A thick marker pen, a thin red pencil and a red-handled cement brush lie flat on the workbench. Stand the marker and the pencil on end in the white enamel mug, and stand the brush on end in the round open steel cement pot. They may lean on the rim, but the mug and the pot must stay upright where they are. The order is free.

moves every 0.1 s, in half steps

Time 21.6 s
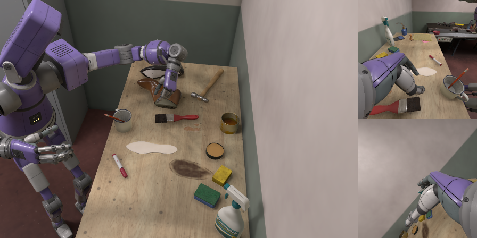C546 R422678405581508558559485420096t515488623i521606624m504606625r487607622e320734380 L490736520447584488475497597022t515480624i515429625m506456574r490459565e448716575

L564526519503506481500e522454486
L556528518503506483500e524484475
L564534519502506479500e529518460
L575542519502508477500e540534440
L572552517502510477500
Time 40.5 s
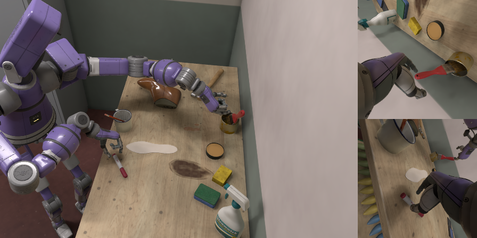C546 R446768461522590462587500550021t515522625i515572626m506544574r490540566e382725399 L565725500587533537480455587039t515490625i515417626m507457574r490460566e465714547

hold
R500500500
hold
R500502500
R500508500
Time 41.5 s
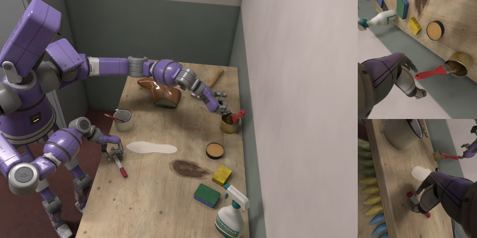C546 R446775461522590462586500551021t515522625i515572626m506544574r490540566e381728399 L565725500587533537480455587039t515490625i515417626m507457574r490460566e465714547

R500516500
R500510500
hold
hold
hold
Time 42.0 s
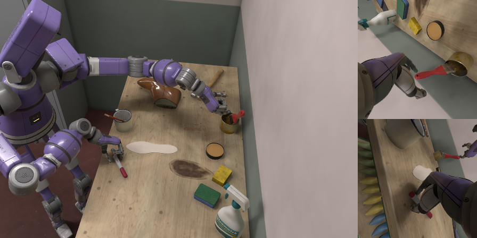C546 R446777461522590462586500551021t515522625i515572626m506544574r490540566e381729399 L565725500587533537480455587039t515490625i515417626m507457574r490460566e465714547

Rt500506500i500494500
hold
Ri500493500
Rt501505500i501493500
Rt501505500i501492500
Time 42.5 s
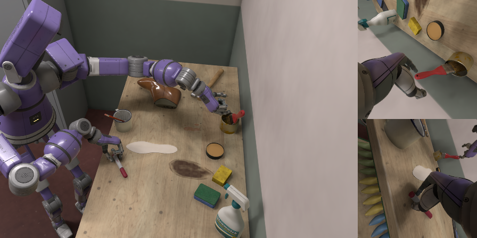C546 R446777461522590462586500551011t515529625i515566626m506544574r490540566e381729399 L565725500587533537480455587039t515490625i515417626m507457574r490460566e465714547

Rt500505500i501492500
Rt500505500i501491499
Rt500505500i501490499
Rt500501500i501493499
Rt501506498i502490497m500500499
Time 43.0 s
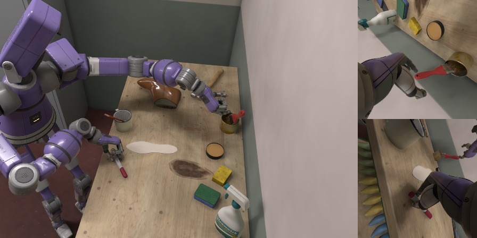C546 R446777461523590462586500551005t515532625i515561627m506544575r490540566e381729399 L565725500587533537480455587039t515490625i515417626m507457574r490460566e465714547

Rt501512496i502486495m500500497r500500497
Rt502516494i503483493
Ri503484494m500500497r500500497
Rt502516495i503483494m500500497r500500497
Rt501515495m500500497
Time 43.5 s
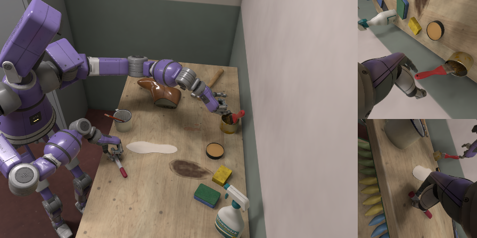C546 R446777461522590462586500551003t515533624i516560626m506544570r490540561e381729399 L565725500587533537480455587039t515490625i515417626m507457574r490460566e465714547

Rm500500497r500500497
hold
R498502498m500500497r500501497
R498496498
R500486502m500500497r500501498
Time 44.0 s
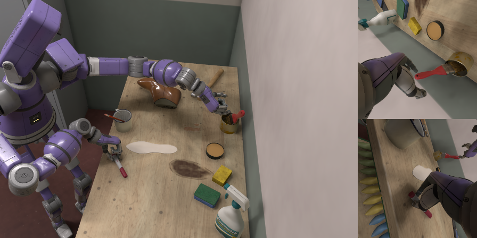C546 R446777461522590462586500551003t515533624i516559626m506544566r490541558e381729399 L565725500587533537480455587039t515490625i515417626m507457574r490460566e465714547

R501470508504500501500t502513496i502485495m500500497r500501498
R503454516509500503500t501508498i501490497
R504442522513502506500t501507499i501491498m500501499r500501500e513482506
R505432530520502509500t501508498
R506428531526502509500m500500501
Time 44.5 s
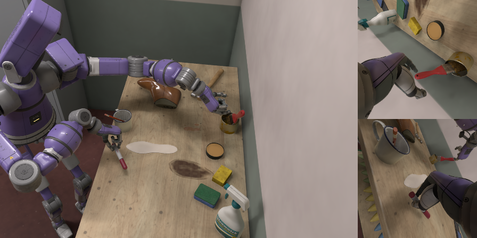C546 R446762467517595474587498550005t515532625i515560627m507545564r490542557e384724400 L565725500587533537480455587039t515490625i515417626m507457574r490460566e465714547

R506424533530502511500r500500501
R506426533533502512500
R508428533535502514500
R508430533535502514500e512496510
R506430533535504514500e513500514
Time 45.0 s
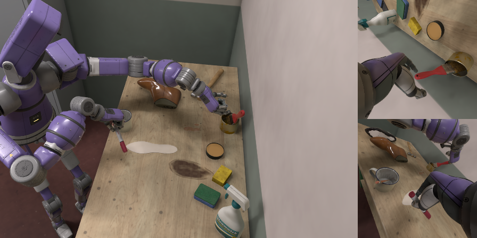C546 R448743478505600504588494547004t515533625i515560627m507544565r490542557e387720402 L565726500587533537480455587039t515490625i515417626m507457574r490460566e465714547

R506434531535504512500
R508438531535502512500
R506450531535502514500
R506462531535504516500
R507476529535504516500e503508508
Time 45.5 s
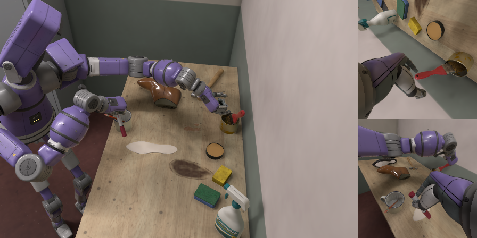C546 R449729487492593536591492541004t515533625i515560627m507544565r490542557e390720406 L565725500587533537480455587039t515490625i515417626m507457574r490460566e465714547

R507490527533502516500e498506502
R507498527533502516500e497516505
R505504528533502516500e496516503
R505506528534502518500e497522505
R505506528534504518500e495522507
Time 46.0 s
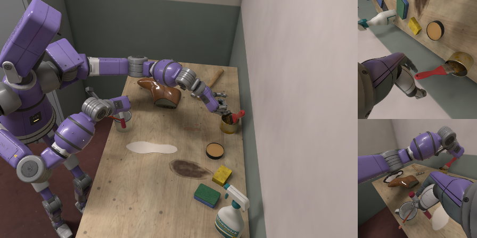C546 R450728495481578560592494538004t515533625i515560627m507544565r490542557e389724407 L565726500587533537480455587039t515490625i515417626m507457574r490460566e465714547

R505506528532504519500e495520507
R505508528531502517500e495520507
R505508528531502517500e497522507
R504506524529502515500e497516505
R504506520525502512500e498508502
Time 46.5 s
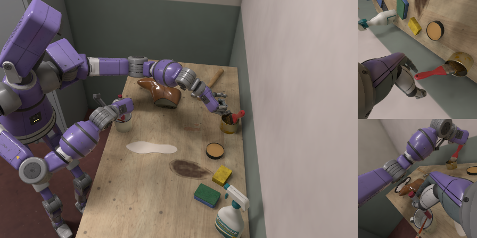C546 R451729504471551581594499535004t515533625i515560627m507544565r490542557e389729409 L565725500587533537480455587039t515490625i515417626m507457574r490460566e465715547

R502502514516502509500e498502500
R502502510511502506500e500500500
R501502506507500503500e500498500
R500502502
hold
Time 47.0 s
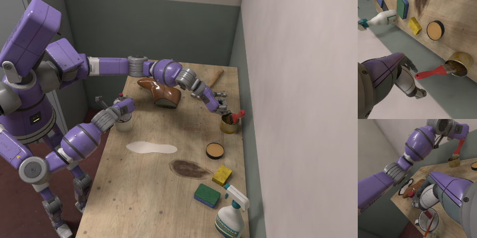C546 R451729506470544585594500534004t515533625i515560627m507544565r490542557e388729409 L565725500587533537480455587039t515490625i515417626m507457574r490460566e465714547

hold
R500508502
R502518502502500498500
R502532502
R502546502501502496500
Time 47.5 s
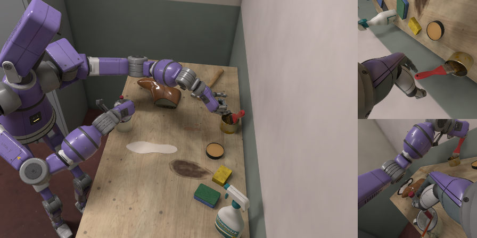C546 R451734506470544585594498534004t515533625i515560627m507544565r490542557e387732410 L565725500587533537480455587039t515490625i515417626m507457574r490460566e465714547

R502556502
R500560500
R500556500
R500550500
R500538500
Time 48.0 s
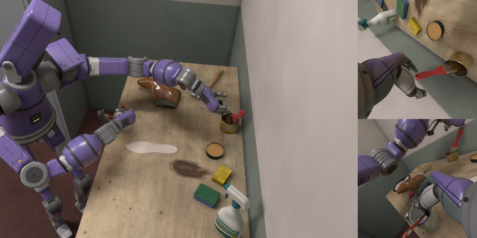C546 R451747506471544585594497533004t515533625i515560627m507544565r490542557e384740412 L565725500587533537480455587039t515490625i515417626m507457574r490460566e465714547

R500528500
R500518500
R500510500
R500504500
hold
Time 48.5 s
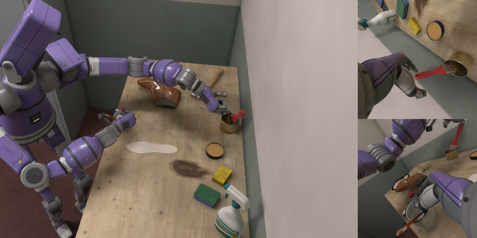C546 R451752506471544585594497533004t515533625i515560627m507544565r490542557e383743413 L565725500587533537480455587039t515490625i515417626m507457574r490460566e465714547

hold
Rt501504499i501495499
Rt499500500i500499500
Rt500499500i500501500
Rt500498500i500501500
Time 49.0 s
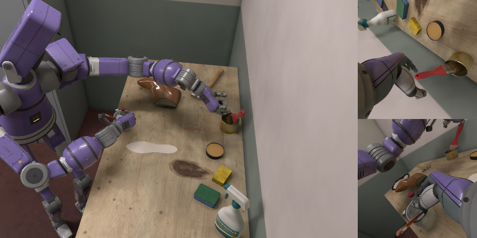C546 R451752506471544585594497533006t515531625i515561627m507544565r490542557e383743413 L565725500587533537480455587039t515490625i515417626m507457574r490460566e465714547

Rt500498500i500502500
Rt500497500i500503500
Rt500493500i499509499m500499503r500499503
Rt500489500i499512499m500499505r500499505
Rt500492500i500509499m500500504r500499506
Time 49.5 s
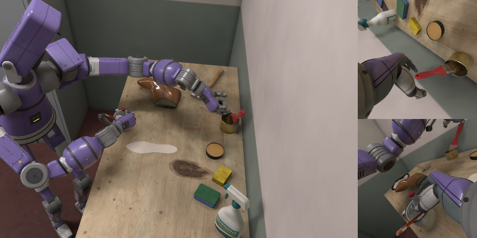C546 R451752506471544585594497533020t515522625i515571626m507543568r490541561e383743413 L565725500587533537480455587039t515490625i515417626m507457574r490460566e465714547

Rt500496499i500504499m500501504r500499505
Rm500500505
hold
Rr500500501
hold
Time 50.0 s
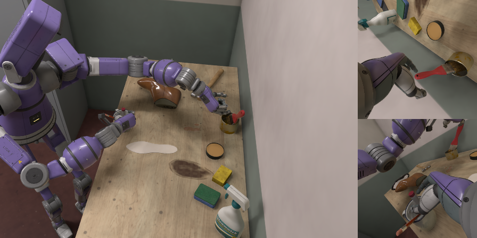C546 R451752506471544585594497533023t515520624i515573625m507544574r490540565e383743413 L565725500587533537480455587039t515490625i515417626m507457574r490460566e465714547

hold
R503500493
R505498485
R509488474
R512478467
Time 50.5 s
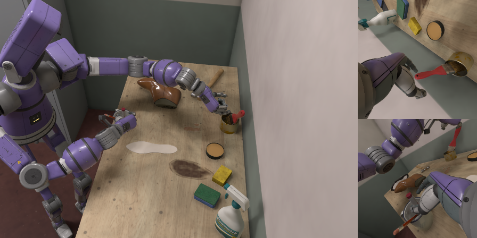C546 R453751503471544585594497533023t515520624i515573625m507544574r490540566e382742412 L565725500587533537480455587039t515490625i515417626m507457574r490460566e465714547

R516462456
R519448448
R521436439
R521434437
R520442443
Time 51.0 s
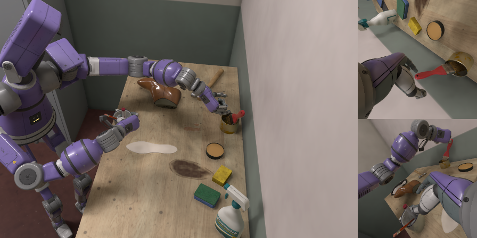C546 R458735487472544585594497533023t515520624i515573625m507544574r490540566e384734407 L565725500587533537480455587039t515490625i515417626m507457574r490460566e465714547

R517454450
R512470465
R508482476
R504492487
hold
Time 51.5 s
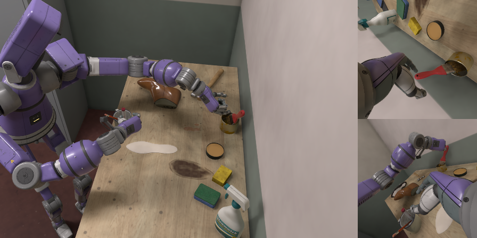C546 R461729480471544585594497533023t515520624i515573625m507544574r490540566e385730404 L565725500587533537480455587039t515490625i515417626m507457574r490460566e465714547

hold
hold
hold
hold
hold
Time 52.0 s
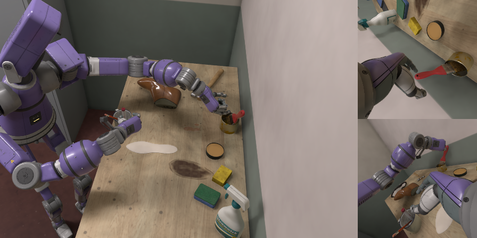C546 R461729480471544585594497533023t515520624i515573625m507544574r490540566e385730404 L565725500587533537480455587039t515490625i515417626m507457574r490460566e465714547

hold
hold
hold
hold
hold
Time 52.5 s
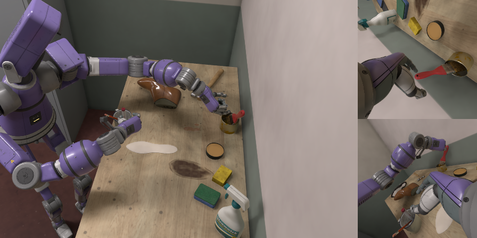C546 R461729480471544585594497533023t515520624i515573625m507544574r490540566e385730404 L565725500587533537480455587039t515490625i515417626m507457574r490460566e465714547

hold
hold
hold
hold
hold
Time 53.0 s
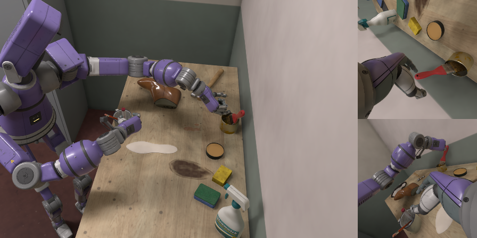C546 R461729480471544585594497533023t515520624i515573625m507544574r490540566e385730404 L565725500587533537480455587039t515490625i515417626m507457574r490460566e465714547

done
